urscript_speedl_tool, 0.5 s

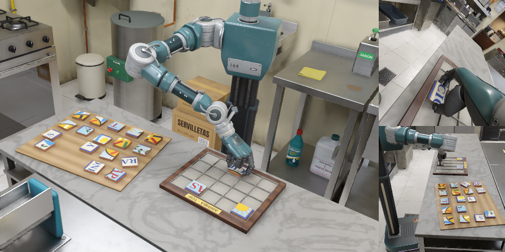R 232 867 1157, 0 100 0, 83 0 -56, 51, tips 14 13 124, 24 79 126, 6 79 126, -10 43 56, -22 42 51. Base. Camera 897, 3 52 85, 100 -6 0

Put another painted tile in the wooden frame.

speedl(in_tool([-0.001, 0.000, 0.000, 0.00, -0.02, 0.00]), a=5)
rq_move(92)
set_thumb([0.000, -0.016, 0.000])
set_index([0.000, 0.018, 0.000])
set_middle([0.000, 0.015, 0.001])
set_ring([0.000, -0.001, 0.003])
set_little([-0.001, 0.002, 0.000])
set_base([0.000, 0.000, 0.000])
